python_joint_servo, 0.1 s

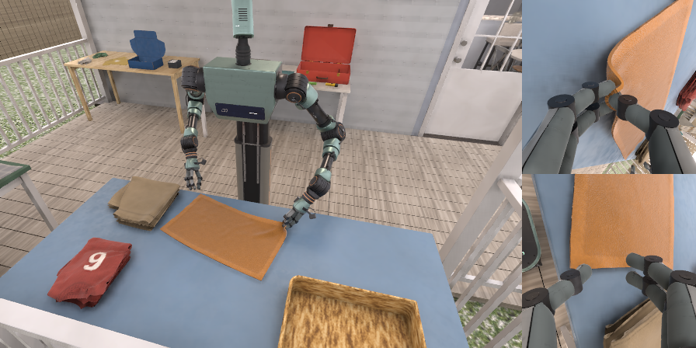R joints -59 20 129 30 -28 4, 242 -217 849, 60 31 -74, 80 -17 58, 38, tips 0 -28 145, 12 27 146, -12 27 146. L joints -28 37 106 71 -47 130, 370 273 826, 42 -53 -74, 61 -45 66, 0, tips 0 6 144, 12 -1 146, -12 0 145. Torso joints 797. Base. Camera 1259 358 1761, -79 -18 -59, -23 97 1
right.servo_j([-1.037, 0.357, 2.249, 0.532, -0.491, 0.064])
right.gripper.move(0.038)
right.move_thumb(0.000, -0.028, 0.145)
right.move_index(0.012, 0.027, 0.146)
right.move_middle(-0.012, 0.027, 0.146)
left.servo_j([-0.491, 0.646, 1.846, 1.238, -0.826, 2.275])
left.gripper.move(0.000)
left.move_thumb(0.000, 0.006, 0.144)
left.move_index(0.012, -0.001, 0.146)
left.move_middle(-0.012, 0.000, 0.145)
torso.move(0.797)
base.move(0.000, 0.000, 0.000)

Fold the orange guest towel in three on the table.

right.servo_j([-1.055, 0.375, 2.284, 0.491, -0.485, 0.134])
right.gripper.move(0.039)
right.move_thumb(0.000, -0.029, 0.145)
right.move_index(0.012, 0.029, 0.146)
right.move_middle(-0.012, 0.029, 0.146)
left.servo_j([-0.490, 0.646, 1.846, 1.238, -0.828, 2.276])
left.move_thumb(0.000, -0.024, 0.124)
left.move_index(0.012, 0.023, 0.131)
left.move_middle(-0.012, 0.023, 0.131)
